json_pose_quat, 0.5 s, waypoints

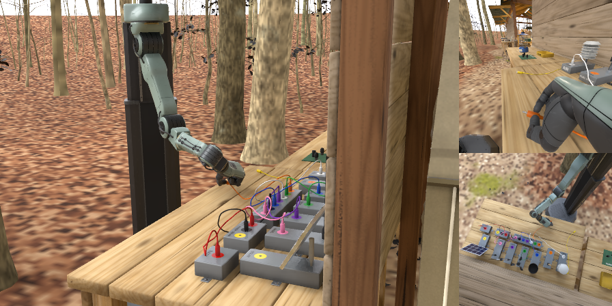R 415 299 27, -56 -10 -82, -28 96 8, 0, tips 23 40 128, 25 67 131, 8 52 80, -13 49 71. Base. Camera 2398 -20 625, -96 16 -23, 17 99 -2
{"arm": {"position": [0.415, 0.299, 0.027], "rotation": [0.301, 0.149, -0.942, 0.006], "gripper": 0.000, "thumb": [0.023, 0.040, 0.128], "index": [0.025, 0.067, 0.131], "middle": [0.008, 0.052, 0.080], "ring": [-0.013, 0.049, 0.071]}, "base": [0.000, 0.000, 0.000]}

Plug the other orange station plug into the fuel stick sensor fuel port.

{"arm": {"position": [0.425, 0.321, 0.051], "rotation": [0.223, 0.134, -0.966, 0.010], "thumb": [0.023, 0.045, 0.127], "index": [0.026, 0.061, 0.128], "middle": [0.008, 0.054, 0.076], "ring": [-0.013, 0.051, 0.067]}, "base": [0.000, 0.000, 0.001]}
